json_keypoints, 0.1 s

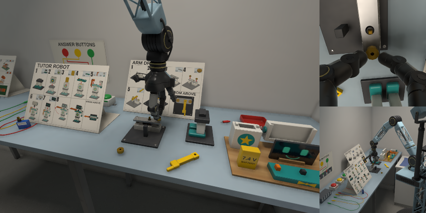R 714 -46 96, 4 1 -100, 98 18 4, 17, tips 0 -21 175, 30 124 157, 0 19 178, -30 125 157. Base. Camera 248 -341 369, 78 48 -41, 53 -85 0
{"arm": {"points": [709.8, -47.5, 215.6, 696.3, -49.2, 95.0, 732.3, -42.7, 96.4], "thumb": [0.0, -20.9, 175.3], "index": [30.3, 124.4, 157.3], "middle": [0.0, 19.0, 177.8], "ring": [-30.3, 124.7, 156.8]}, "base": [0.0, 0.0, 0.000]}

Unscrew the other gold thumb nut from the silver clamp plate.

{"arm": {"points": [710.0, -44.3, 215.5, 696.0, -40.6, 94.9, 731.4, -50.2, 96.1], "thumb": [0.0, -21.1, 175.3], "index": [30.3, 124.4, 157.4], "middle": [0.0, 19.1, 177.8], "ring": [-30.3, 124.7, 156.7]}}
